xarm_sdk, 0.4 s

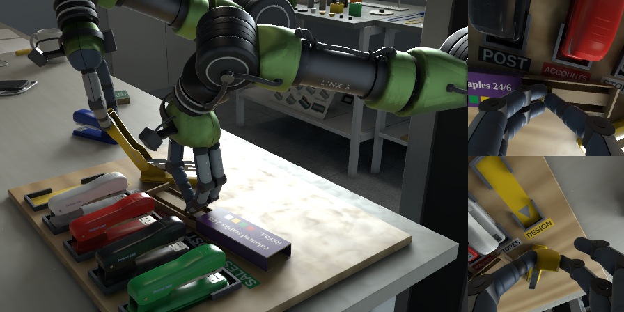R 551 -261 869, -16 6 -99, -46 -89 2, 30, tips 0 -17 144, 12 41 147, -12 18 150. L 514 -61 796, 0 0 -100, 16 -99 0, 0, tips 0 7 145, 12 -8 146, -12 -8 147. Camera 873 525 1160, -54 -74 -40, -80 59 -1
right.set_servo_cartesian([550.8, -261.4, 868.5, 178.8, 9.6, -27.3])
right.set_gripper_position(201)
right.move_thumb(0.0, -17.4, 144.4)
right.move_index(11.5, 40.9, 146.9)
right.move_middle(-11.5, 18.2, 149.7)
left.set_servo_cartesian([514.1, -60.7, 795.5, 179.9, 0.2, 8.9])
left.set_gripper_position(0)
left.move_thumb(0.0, 6.5, 145.1)
left.move_index(11.5, -7.6, 146.4)
left.move_middle(-11.5, -7.5, 146.6)

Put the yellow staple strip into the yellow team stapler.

right.set_servo_cartesian([550.9, -261.5, 868.4, 178.8, 9.5, -27.3])
right.set_gripper_position(101)
right.move_thumb(0.0, -10.8, 142.6)
right.move_index(11.5, 41.3, 146.9)
right.move_middle(-11.5, 4.3, 145.3)
left.set_servo_cartesian([489.0, -103.7, 826.1, 175.6, 0.2, -13.5])
left.move_thumb(0.0, -1.1, 141.8)
left.move_index(11.5, -1.6, 144.1)
left.move_middle(-11.5, -1.4, 144.2)
